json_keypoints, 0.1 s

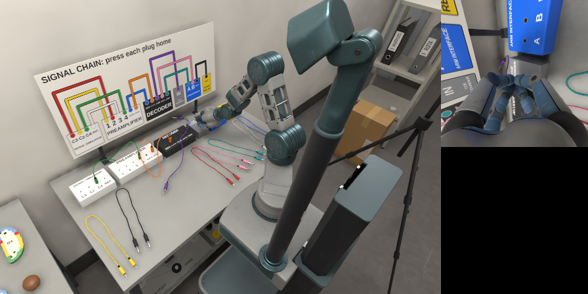R 628 -163 91, 74 -1 -67, -46 73 -52, 4, tips 0 -11 159, 10 0 158, 0 12 159, -10 0 159. Base. Camera -173 575 965, 48 -54 -70, -71 -70 6
{"arm": {"points": [538.9, -162.6, 171.2, 633.7, -172.0, 97.2, 623.0, -154.9, 85.1], "thumb": [0.0, -11.0, 158.6], "index": [10.3, 0.0, 158.5], "middle": [0.0, 11.5, 158.8], "ring": [-10.2, 0.0, 158.7]}, "base": [0.0, 0.0, 0.000]}

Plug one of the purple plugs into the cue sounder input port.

{"arm": {"points": [531.8, -162.7, 181.2, 628.1, -174.5, 109.0, 614.2, -152.4, 93.2], "thumb": [0.0, -17.0, 157.6], "index": [17.3, 0.0, 157.5], "middle": [0.0, 17.5, 157.8], "ring": [-17.2, 0.0, 157.7]}}
